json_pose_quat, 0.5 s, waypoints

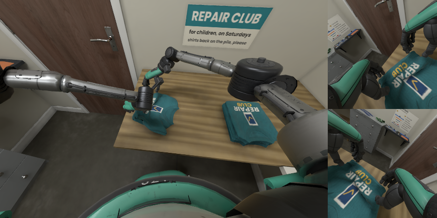R 579 -19 86, -16 5 -99, 26 96 1, 37, tips 15 21 124, 21 73 125, 4 73 126, -13 73 121, -27 75 110. L 452 54 85, 13 -12 -99, -68 -73 0, 36, tips 15 -21 124, 21 -72 126, 4 -72 125, -12 -73 122, -27 -74 109. Base. Head -9 49. Camera 111 -12 534, 58 -10 -81, -15 -99 1
{"right": {"position": [0.579, -0.019, 0.086], "rotation": [0.081, -0.132, -0.988, -0.014], "gripper": 0.037, "thumb": [0.015, 0.021, 0.124], "index": [0.021, 0.073, 0.125], "middle": [0.004, 0.073, 0.126], "ring": [-0.013, 0.073, 0.121], "little": [-0.027, 0.075, 0.110]}, "left": {"position": [0.452, 0.054, 0.085], "rotation": [0.031, 0.927, -0.364, 0.081], "gripper": 0.036, "thumb": [0.015, -0.021, 0.124], "index": [0.021, -0.072, 0.126], "middle": [0.004, -0.072, 0.125], "ring": [-0.012, -0.073, 0.122], "little": [-0.027, -0.074, 0.109]}, "base": [0.000, 0.000, 0.000], "head": [-0.150, 0.861]}

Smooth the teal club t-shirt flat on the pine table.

{"right": {"position": [0.521, -0.137, 0.074], "rotation": [0.077, -0.147, -0.986, -0.032], "middle": [0.004, 0.073, 0.125]}, "left": {"position": [0.385, -0.071, 0.074], "rotation": [0.013, 0.927, -0.364, 0.086], "index": [0.020, -0.073, 0.126], "ring": [-0.013, -0.073, 0.122], "little": [-0.027, -0.075, 0.109]}}
